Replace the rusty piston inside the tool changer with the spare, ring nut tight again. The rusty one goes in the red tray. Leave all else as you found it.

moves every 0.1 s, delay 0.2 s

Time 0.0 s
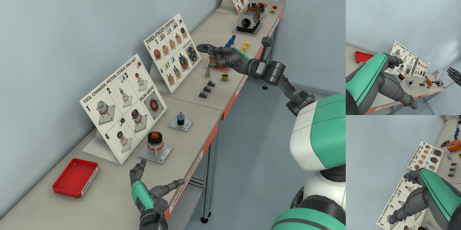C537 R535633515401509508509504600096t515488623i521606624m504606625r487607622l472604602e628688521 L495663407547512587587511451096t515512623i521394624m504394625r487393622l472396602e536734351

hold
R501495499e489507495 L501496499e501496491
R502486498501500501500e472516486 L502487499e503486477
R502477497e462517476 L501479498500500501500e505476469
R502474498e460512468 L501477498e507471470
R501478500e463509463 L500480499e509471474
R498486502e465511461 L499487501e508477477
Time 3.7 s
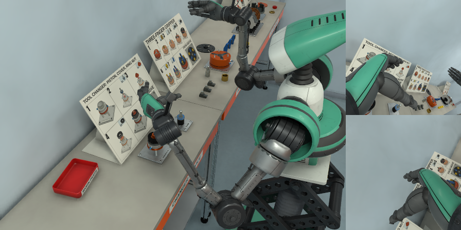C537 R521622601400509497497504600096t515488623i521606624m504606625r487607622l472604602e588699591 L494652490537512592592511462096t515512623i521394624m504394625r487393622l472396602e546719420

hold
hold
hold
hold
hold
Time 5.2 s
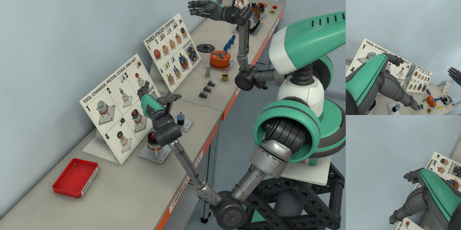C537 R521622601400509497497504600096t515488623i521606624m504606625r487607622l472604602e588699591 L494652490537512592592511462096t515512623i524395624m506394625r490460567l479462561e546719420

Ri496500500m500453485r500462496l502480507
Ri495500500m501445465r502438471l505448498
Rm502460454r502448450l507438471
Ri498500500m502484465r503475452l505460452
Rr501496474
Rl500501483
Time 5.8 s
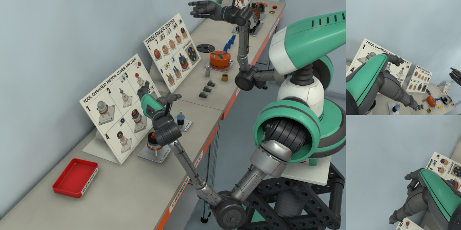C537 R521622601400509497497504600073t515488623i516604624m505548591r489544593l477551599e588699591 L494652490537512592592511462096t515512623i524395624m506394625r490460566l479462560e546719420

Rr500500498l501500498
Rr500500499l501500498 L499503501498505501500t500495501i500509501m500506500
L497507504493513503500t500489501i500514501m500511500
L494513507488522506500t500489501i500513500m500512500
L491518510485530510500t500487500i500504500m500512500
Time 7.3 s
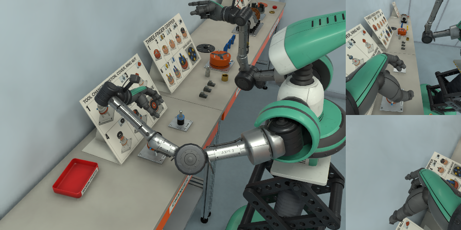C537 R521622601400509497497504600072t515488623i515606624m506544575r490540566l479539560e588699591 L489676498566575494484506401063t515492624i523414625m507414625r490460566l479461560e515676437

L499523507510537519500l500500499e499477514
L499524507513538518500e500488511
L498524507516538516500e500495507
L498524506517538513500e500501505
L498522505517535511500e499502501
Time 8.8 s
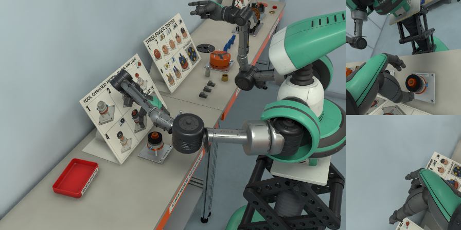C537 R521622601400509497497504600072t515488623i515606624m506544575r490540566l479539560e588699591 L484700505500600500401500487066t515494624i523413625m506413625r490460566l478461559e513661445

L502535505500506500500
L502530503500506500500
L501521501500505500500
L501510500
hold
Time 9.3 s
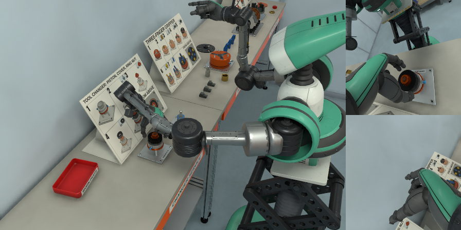C537 R521622601400509497497504600072t515488623i515606624m506544575r490540566l479539560e588699591 L485715508500600500400500496066t515494624i523413625m506413625r490460566l478461559e514668448

L500500500
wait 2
Lt500497500i500503500m500503500
Lt500491500i500509500m500509500
L500499499t500488500i500512500m500512500
Lt500489500i500512500m500512500
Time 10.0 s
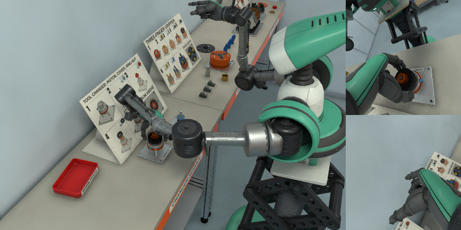C537 R521622601400509497497504600072t515488623i515606624m506544575r490540566l479539560e588699591 L485718508500600500400500498065t515493624i523414625m506414625r490460566l478461559e514669449

Lt500492500i500502500m500503499r500500499
Lt502476496i499509499m500509497r500500497l501500498
Lt503461489i498517496m500516494
Lt504459488i498519496m500519494r500500497l501500497
Lt504458487i498523495m500523493r500500497
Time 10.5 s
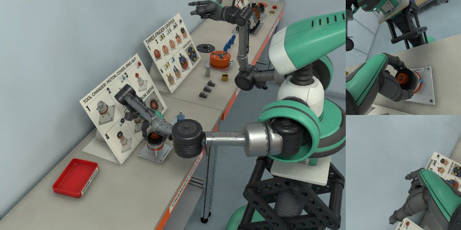C537 R521622601400509497497504600072t515488623i515606624m506544575r490540566l479539560e588699591 L485718508500600500400500498051t515487625i524421626m506420625r490460565l479461558e514669449

Lr500500497l501500498
Lr500500497l500500498
L501499500500497500500t504458486m499522493r500500497l500500498
L501499500500493500500
L500499499500490500500r500499498l500499498e500498491
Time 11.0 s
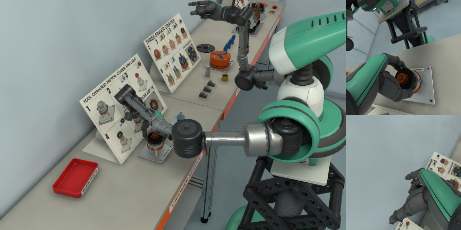C537 R521622601400509497497504600072t515488623i515606624m506544575r490540566l479539560e588699591 L485718508500600500400500498050t515486625i524421625m506421625r490460560l479461555e514669449

L500499499500488500500
L501499500500484500500
L500500500501479500500r499499498l500499499
L500500500501472501500
L500500500500464501500e505501463
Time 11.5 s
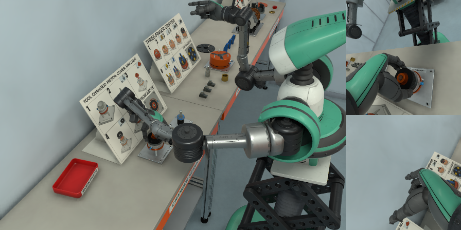C537 R521622601400509497497504600072t515488623i515606624m506544575r490540566l479539560e588699591 L485718508500600500403500475050t515486624i524421625m505421625r490460558l479460552e514669444

L500500500500455500500r500498499l500499499
L499500499501447500500
L499500499501444501500e517496448
L499500499501444501500
L499500499501448501500
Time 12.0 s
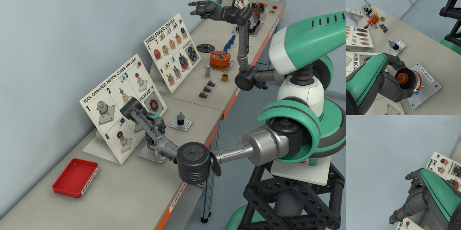C537 R521622601400509497497504600072t515488623i515606624m506544575r490540566l479539560e588699591 L486718508500600499450500413050t515486624i524421625m506421625r490457556l478458551e517670424

L499500499501451501500
L499500499500453501500e510490483
L499500499500455501500
L499500500500454500500
L499500499501450500500e495505508
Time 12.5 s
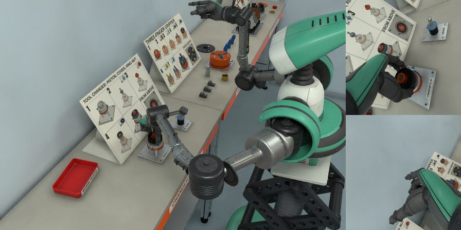C537 R521622601400509497497504600072t515488623i515606624m506544575r490540566l479539560e588699591 L486718508500600500539499408050t516486624i524421625m506421625r490457556l478458551e525666407

L499500500500447501500
L499499500500445501500
L499499500500444501500
L499499500500443501500e481497548
L499499500500443500500
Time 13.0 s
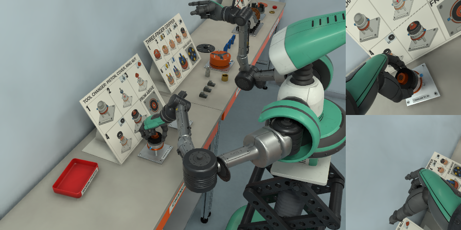C537 R521622601400509497497504600072t515488623i515606624m506544575r490540566l479539560e588699591 L486718508501600500597500477050t516486624i524421625m506421625r490457556l478458551e521668414

L500499500500444500500e488494551
L500499500499446500500e492483548
L500498500499455500500e496476540
L500498500499467500500e499479528
L500498499500483500500
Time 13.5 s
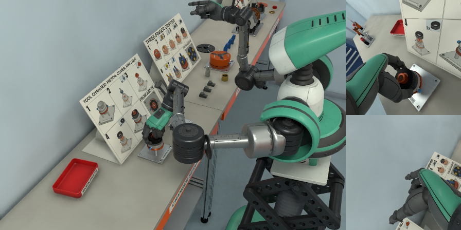C537 R521622601400509497497504600072t515488623i515606624m506544575r490540566l479539560e588699591 L486718508500600501572499570050t516486624i524421625m505421625r490457556l478458551e514665439

hold
hold
L500498500499502500500t502469493i498516497m501515496e500495502
L500498500499505500500t500491499i499505499m500505499e501490499
L500498500500506500500t500501500i500499500m500499500
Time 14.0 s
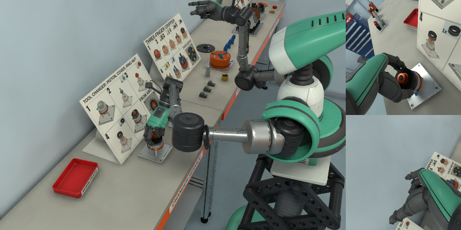C537 R521622601400509497497504600072t515488623i515606624m506544575r490540566l479539560e588699591 L485718508500600501555499583050t515486624i524421626m505421625r490457556l478458551e514660446

L500498500500510500500t500501500i500499500e501489496
L500498500500527500500t500501500i500498500m500498500e503479483
L500499500500545500500t500501500i500498500m500498500
L501499499500554500500t499506499i500494500m500494500r500501502l500501501
L501500498499556500500t499508499i500492500m500492500r500501504l501502503
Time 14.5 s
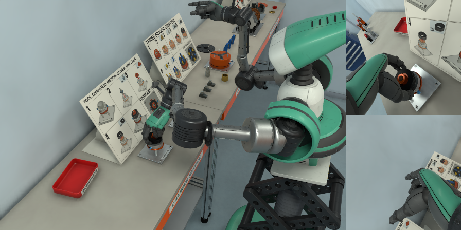C537 R521622601400509497497504600072t515488623i515606624m506544575r490540566l479539560e588699591 L485718508500600500578500563056t516490624i524419625m505419625r490457556l478458551e514653442

L500500499500557500500t499505500i500495500m501495500l501502506
L500500500500557500500t500500501i500499500m501499500r500501506l500500504e517505451
L500500500500554500500l500501502
L501499500500552500500t500498500r500501505l500500502
L501500499501549499500r500500502
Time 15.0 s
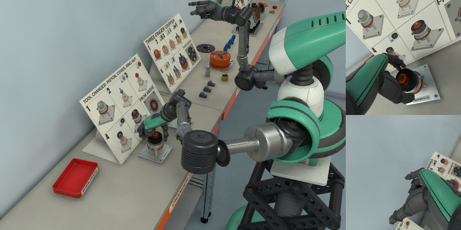C537 R521622601400509497497504600072t515488623i515606624m506544575r490540566l479539560e588699591 L485718508500600499594499465068t515496624i524412626m506412626r490459562l478460556e520653417

L500500499501545499500r500500502e507502488
L499500499501542500500l500500501
L499499500501541500500
L500500500501541499500
L500499500500544499500l501500501e490508516
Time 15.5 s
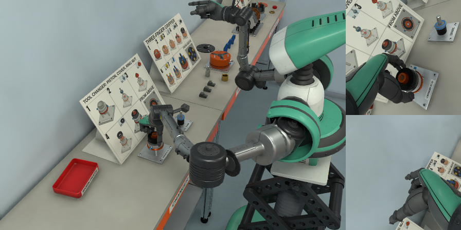C537 R521622601400509497497504600072t515488623i515606624m506544575r490540566l479539560e588699591 L486718507500600499536499407067t515494624i524413626m506413626r490460566l478460558e525655407

L500500500500549499500
L500500501500553499500
L501500501500555499500l500501501e481507546
L501499501500556499500
L501498501499556499500
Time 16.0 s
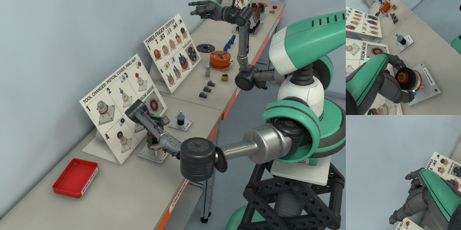C537 R521622601400509497497504600072t515488623i515606624m506544575r490540566l479539560e588699591 L485717507499600500451500413067t515494624i524413626m506413626r490460566l479460559e519660418

L501499501499554499500e491501557
L501499500499548500500
L501499500498536500500
L501500500498519500500
hold
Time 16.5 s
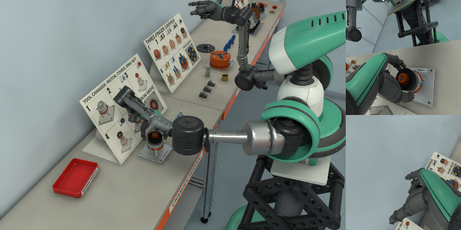C537 R521622601400509497497504600072t515488623i515606624m506544575r490540566l479539560e588699591 L485717508500600502401500488067t515494624i524413626m506413626r490460566l478461560e514662444

L500500499
hold
L500499500500499500500t500495500i500504500m500505500
L500499500500497500500t500489500i500509500m500510500
L500500500500495500500t500496500i500501500m500501500
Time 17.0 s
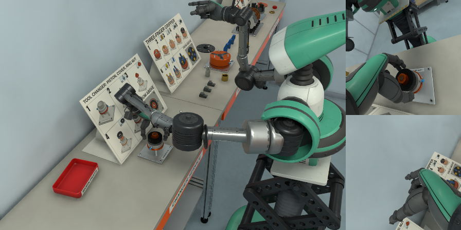C537 R521622601400509497497504600072t515488623i515606624m506544575r490540566l479539560e588699591 L485717508500600500400500498066t515494624i524413626m506413626r490460566l478461560e514662449

L501500500500494500500t501485499i499507500m500507499r500500498l501500498
L500500499500486500500t502471494i499513498m500514496r500500497l501500497
L500500499500467500500t504459488i498520496m499520494r500500497e501497469
L501500499500451501500r500500497l501500497
L501500499501444501500t505459487i498522496m499521494r500500497
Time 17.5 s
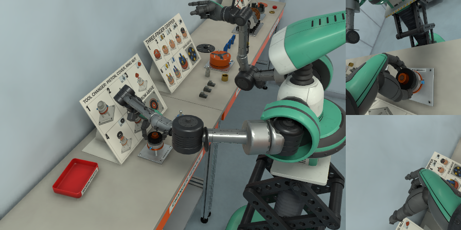C537 R521622601400509497497504600072t515488623i515606624m506544575r490540566l479539560e588699591 L485717508500600500402500480051t514486624i524420625m506420625r490460564l479461558e513662446

L500500499501443500500r500500497l501500498e513497445
L500500499501443500500t504461488i498520496m500520495r500500497l500500498
L500500500501445500500t504465491i498518497m500518496l500500498e518491456
L500500500502450500500t503470493i498516498m500515497r500499497l500499498
L500500500502455501500t502474494i499514498m500513497l500499498
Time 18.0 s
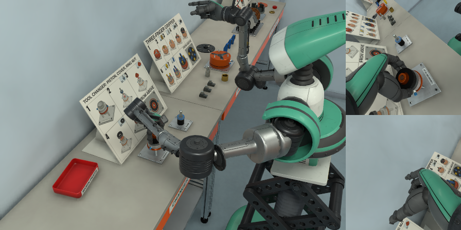C537 R521622601400509497497504600072t515488623i515606624m506544575r490540566l479539560e588699591 L486717508500600499466499406050t515485624i524420625m506420625r490460560l479461554e519660420

L500500500501458501500t501478496i499511499m500511498
L500500500501459500500t501480497r499499499l500499499e507487491
L500500500501459500500t502475495i498513498m500513497
L500500500500458500500t502470493i498516498m500515496r499499499l500499499
L499500500501457500500t503464490i498519497m500518495r500499499l500499499
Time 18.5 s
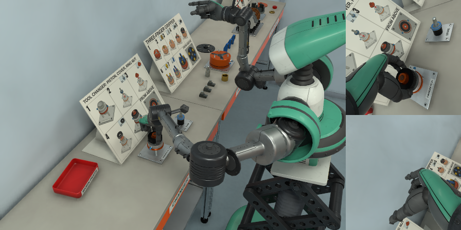C537 R521622601400509497497504600072t515488623i515606624m506544575r490540566l479539560e588699591 L486717507500600500544500410051t515486624i524419625m506420625r490459557l479459552e525655408

L499500500501455501500t504460487i498521496m500521494r500498499
L499499501500449501500
L499499501500445500500t504461488m499520494
L499499501501444501500t504463490i497519497m499519495e484491547
L499499500500443501500t503466491i498517497m499516496
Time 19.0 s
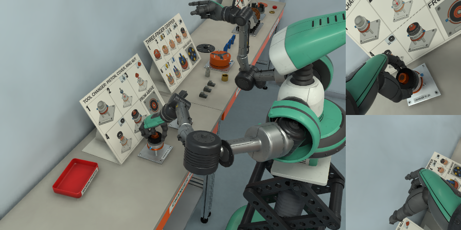C537 R521622601400509497497504600072t515488623i515606624m506544575r490540566l479539560e588699591 L486717507501600500597499474050t514485624i524420625m507420625r490457556l478458551e522651415

L499499500500443500500t503471494i498514498m500514497
L499499500500446500500t503476495i499511498m500511497e492504548
L499499500499452500500t502479497i499510499m500509498e497496542
L500499500499463500500t502480497i499509499e501488534
L500498500500481500500t503475496i498510499m500510498
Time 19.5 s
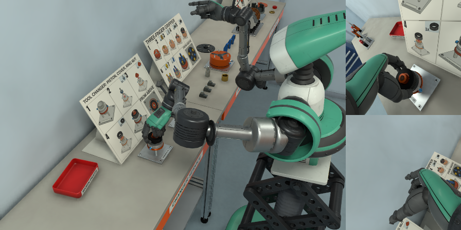C537 R521622601400509497497504600072t515488623i515606624m506544575r490540566l479539560e589699591 L486717508500600501574499568051t514486624i524420625m506420625r490457556l478458551e515651439

L500498500500494500500t504468493i498514498m500514497
Lt505461489i498518497m500518495
Lt505460488i498519496
L500500500
hold
hold
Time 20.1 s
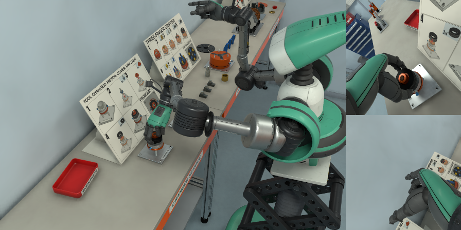C537 R521622601400509497497504600072t515488623i515606624m506544575r490540566l479539560e588699591 L486717508500600500555500584050t514486624i524421625m506420625r490457556l478458551e515648448

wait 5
L500499500500502500500t505468492i498516497m500515496
L500499500500505500500t502487499i499506500m500506499
L499499500500506500500t499500500i500499500m500499500
L499499500500510500500t499501500m500499500
L499499500499527500500t499501500i500498500m500498500
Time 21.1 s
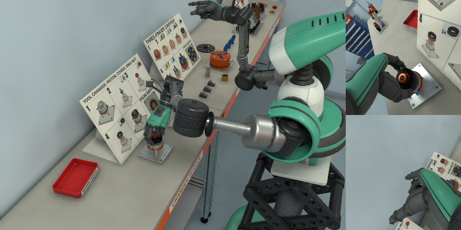C537 R521622601400509497497504600072t515488623i515606624m506544575r490540566l479539560e588699591 L486717508500600500557499582051t515486624i523420625m506420625r490457556l478458551e515648447

L500499500499545500500t500501500i500498500m500498500e504491464
L500500499500554500500t500504499i500495500m500495500r500501501l500500501
L501500498500556500500t500508499i500493500m500493500r500502504l500501504
L501500499500557500500t501507500i500495500m501496500r500501503l501503504e513504448
L501500500500556500500t501503501i500499500r500502506l500501504
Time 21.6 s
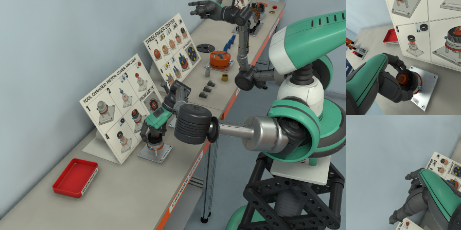C537 R521622601400509497497504600072t515488623i515606624m506544575r490540566l479539560e588699591 L485717508501600500593499536059t514490624i524416626m506416626r490457556l478458551e517645434

L501500500500554500500t501499501r500500504l500500502
L500501499500552500500t500497500r500500504l500500502e515509466
L500500499501548500500r500500502
L500499499501543500500r500500502l501500502
L500501499501540499500r500500502
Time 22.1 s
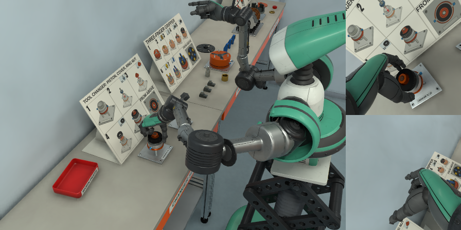C537 R521622601400509497497504600072t515488623i515606624m506544575r490540566l479539560e588699591 L486717508501600498581499441068t515495625i524413626m507412626r490459563l478460556e524649412

L499500500501539499500l500500502
L499500500501538499500r500501501
L500500500500539500500
L500500500500545500500l501500501
L501500501500551499500
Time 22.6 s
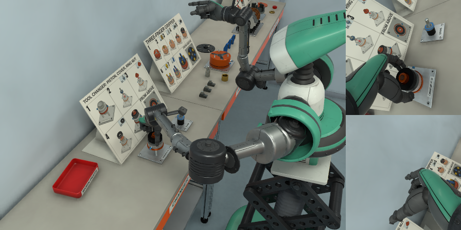C537 R521622601400509497497504600072t515488623i515606624m506544575r490540566l479539560e589699591 L485717507500600499519499402067t515494624i524413626m507412626r490459566l478460559e524654409

L501500501500554499500
L500500501500556499500e483506548
L500499501499557500500
L500498501499556500500
L501499500499550500500e494500551
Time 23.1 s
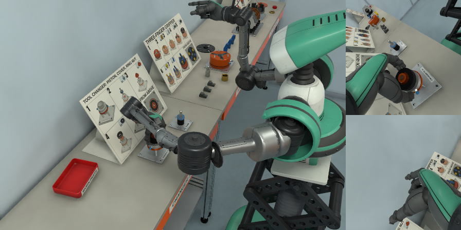C537 R521622601400509497497504600072t515488623i515606624m506544575r490540566l479539560e588699591 L485717508500600501433500426067t515494624i524413626m507412626r490460566l479460560e516660426

L501500499498542500500
L501499499498526501500
hold
L499500499499502500500
hold
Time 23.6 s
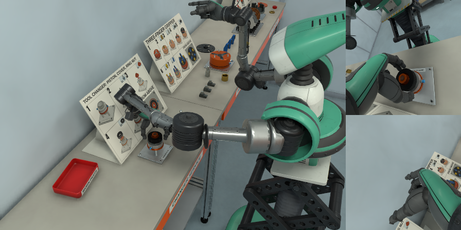C537 R521622601400509497497504600072t515488623i515606624m506544575r490540566l479539560e588699591 L486717508500600501400500497067t515494624i524413626m507412626r490460566l479460560e514661448

L500500500
Lt500498500i500501500m500502500
L501499500500497501500t500492500i500507500m500508500
L500499500500495501500t500489500i500511500m500512500
L500499500500494500500i500503500m500504499l500500499
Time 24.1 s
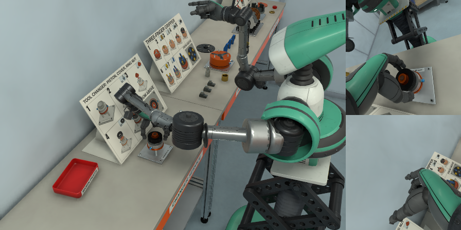C537 R521622601400509497497504600072t515488623i515606624m506544575r490540566l479539560e588699591 L485717508501600500400501499066t515493624i524413626m507413626r490460566l479460560e514661449

L500500500500491500500t502479497i499508499m499508498r500500497l500500498
L500500500500475500500t503464491i499515497m499516495l500500497e501498477
L500500500500457500500t504460489i498519497m499519495r500500497
L501500499501447500500t504459487i498522496m499522494r500500497l501500498e507497446
L501500499501444500500r500500497l501499498
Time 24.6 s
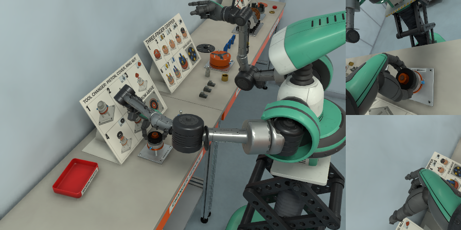C537 R521622601400509497497504600072t515488623i515606624m506544575r490540566l479539560e588699591 L485717508500600500403500477051t515485624i524419625m506419625r490460564l479460558e514661444

L500500500501443500500r500500497l501499498
L500500500501444500500t503462489i498520497m500520495r500500497l500500498e518491453
L500500500502449501500t502466491i498517497m500517496l500500498
L499500500501454501500t501470493i499515498m500515497r500499497l500500498e514485475
L499500500501456500500t501476495i499512498m500512497l500499498
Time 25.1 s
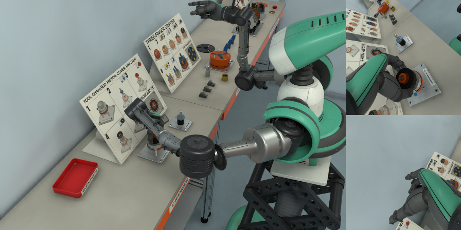C537 R521622601400509497497504600072t515488623i515606624m506544575r490540566l479539560e588699591 L486717508500600499468499405050t515485624i524420625m506420625r490460560l479460554e520658417

L499500500501459500500t501478496i499511499m500511498e508484489
L499500501501461500500t501480497r499499499l500499499e506481497
L499500500501460500500t501476495i499512498m500513497
L499500500501459500500t502468493i498515498m500516496r500498499
L499499501501458501500t503462489i498519497m499519495e495488514
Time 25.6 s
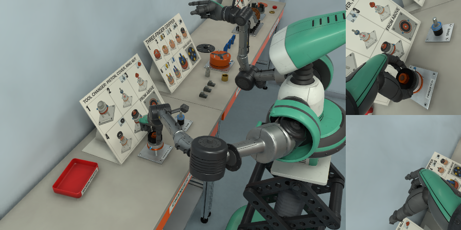C537 R521622601400509497497504600072t515488623i515606624m506544575r490540566l479539560e588699591 L486717508500600499544499410051t515486624i524420625m506420625r490459557l478459552e525649409

L499499501501453501500t504458487i498521496m499521494
L499499501500448501500t504459487i498520496m499520494e487486535
L499499501500444500500t503460488i498519496m500519494
L498498501500443500500t503463490i498518497m500518495e487490550
L499498500500443501500t503467492i498515498m500516496
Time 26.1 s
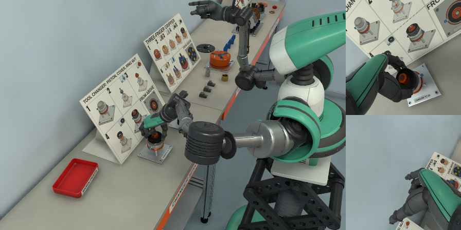C537 R521622601400509497497504600072t515488623i515606624m506544575r490540566l479539560e588699591 L486717507501600500596499472050t515485624i524420625m506420625r490457556l478458551e522643419

L499498500500443501500t503472494i498512498m500513497e492499552
L499498500500448500500t503477496i498510499m500510498
L500498500500455500500t503481497i499508499m500508498
L500499500499470500500t503482497i499507499
Lt504479497i499509499m500510498
